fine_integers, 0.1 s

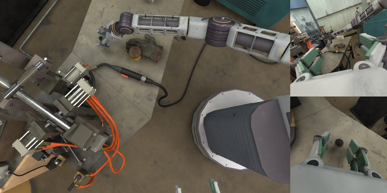R 780 -659 43, 63 -14 -76, -23 -97 -1, 60. L 511 67 342, -4 -100 -7, -100 5 -3, 112. Camera 639 -174 1082, -2 -13 -99, -98 20 0
78006,-65889,4324,28640,-3366,10579,6030,51093,6710,34195,12107,-13089,11687,11200

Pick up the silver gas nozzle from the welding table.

78018,-65892,4375,28613,-3432,10570,6030,51062,6702,34206,12094,-13091,11700,11200
